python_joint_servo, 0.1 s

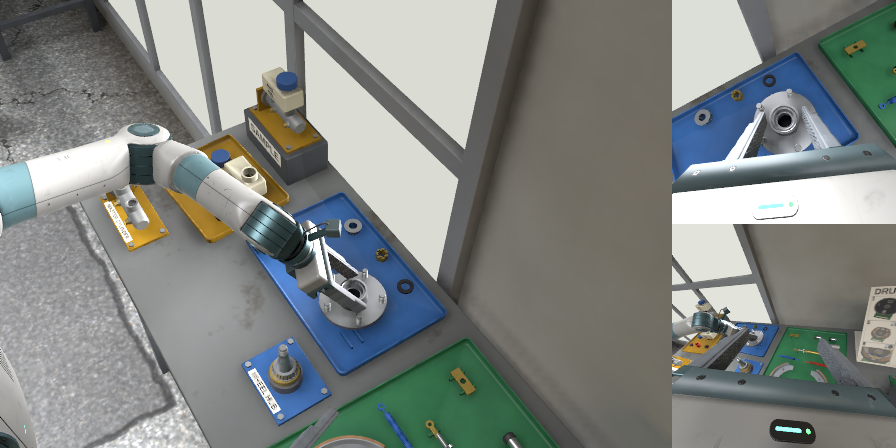R joints 23 52 34 140 -94 94 37, 486 -371 351, 79 44 -43, 30 -89 -35, 128. L joints 69 23 -76 103 -137 80 56, 705 11 67, 54 -19 -82, -34 -94 0, 66. Torso joints 696. Camera 301 -598 1130, 33 55 -77, 87 -50 1
right.servo_j([0.410, 0.912, 0.586, 2.450, -1.632, 1.635, 0.646])
right.gripper.move(0.128)
left.servo_j([1.205, 0.402, -1.319, 1.803, -2.388, 1.399, 0.986])
left.gripper.move(0.066)
torso.move(0.696)

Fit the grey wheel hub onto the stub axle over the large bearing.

left.servo_j([1.205, 0.400, -1.319, 1.800, -2.386, 1.401, 0.985])
left.gripper.move(0.043)
